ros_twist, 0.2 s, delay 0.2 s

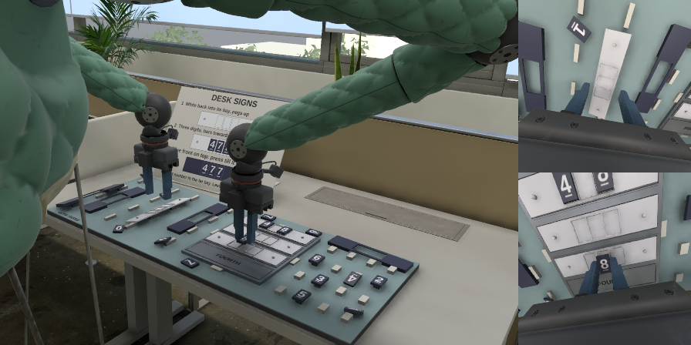R 516 -328 55, 0 0 -100, -51 -86 0, 21. L 694 -84 71, -1 -3 -100, -50 -87 3, 53. Camera -483 -435 560, 94 8 -34, 9 -100 3

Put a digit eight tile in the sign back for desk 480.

right_twist: {linear: {x: -0.006, y: -0.004, z: 0.001}, angular: {x: 0.00, y: 0.00, z: 0.00}}
right_gripper: {position: 0.015}
left_twist: {linear: {x: 0.001, y: -0.008, z: 0.001}, angular: {x: 0.00, y: 0.00, z: 0.00}}
left_gripper: {position: 0.053}
